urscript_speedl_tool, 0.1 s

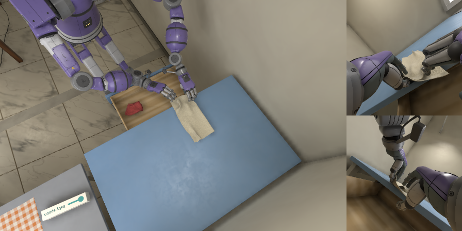R -7 996 504, 67 64 -39, 55 -77 -32, 54, tips 15 12 124, 21 81 126, 4 81 125, -13 82 122. L 94 981 489, 22 89 -39, -43 45 78, 16, tips 15 -32 123, 21 -63 125, 4 -63 125, -13 -60 122. Base. Camera 1785, 1 93 36, 100 -1 0

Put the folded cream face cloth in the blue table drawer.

speedl(in_tool([0.000, 0.000, 0.000, 0.00, 0.00, 0.00]), a=5) # right
rq_move(112) # right
set_thumb([0.000, 0.000, 0.000]) # right
set_index([0.000, 0.000, 0.000]) # right
set_middle([0.000, 0.000, 0.000]) # right
set_ring([0.000, 0.000, 0.000]) # right
speedl(in_tool([0.000, 0.000, 0.000, 0.00, 0.00, 0.00]), a=5) # left
rq_move(225) # left
set_thumb([0.000, 0.000, 0.000]) # left
set_index([0.000, 0.000, 0.000]) # left
set_middle([0.000, 0.000, 0.000]) # left
set_ring([0.000, 0.011, 0.000]) # left
set_base([0.000, 0.000, 0.00])
